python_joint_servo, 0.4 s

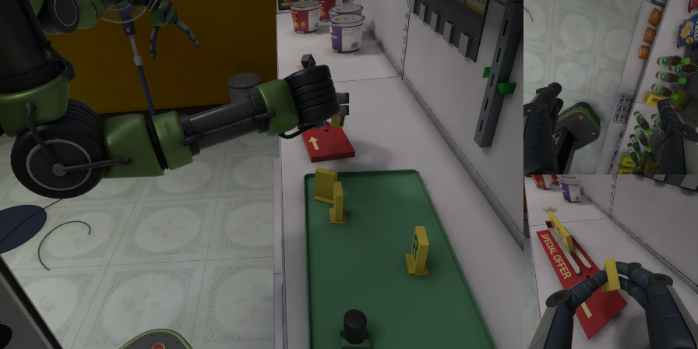R joints 22 -6 100 60 -82 16, 579 -241 1078, 88 18 -44, 30 -93 23, 6, tips 0 -12 144, 12 12 146, -12 11 146. L joints 33 29 67 41 -74 106, 640 497 1054, 14 3 -99, 82 -56 10, 126, tips 0 75 145, 12 -74 147, -12 -74 147. Torso joints 841. Base. Camera 7 -724 1438, 50 65 -57, 75 -66 -10
right.servo_j([0.376, -0.097, 1.739, 1.049, -1.428, 0.285])
right.gripper.move(0.006)
right.move_thumb(0.000, -0.012, 0.144)
right.move_index(0.012, 0.012, 0.146)
right.move_middle(-0.012, 0.011, 0.146)
left.servo_j([0.583, 0.505, 1.162, 0.719, -1.286, 1.854])
left.gripper.move(0.126)
left.move_thumb(0.000, 0.075, 0.145)
left.move_index(0.012, -0.074, 0.147)
left.move_middle(-0.012, -0.074, 0.147)
torso.move(0.841)
base.move(0.000, 0.000, 0.000)

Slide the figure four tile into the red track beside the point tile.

right.servo_j([0.294, 0.103, 1.610, 0.897, -1.724, 0.324])
right.gripper.move(0.000)
right.move_thumb(0.000, 0.014, 0.129)
right.move_index(0.012, -0.012, 0.133)
right.move_middle(-0.012, -0.013, 0.133)
left.servo_j([0.583, 0.505, 1.163, 0.719, -1.286, 1.854])
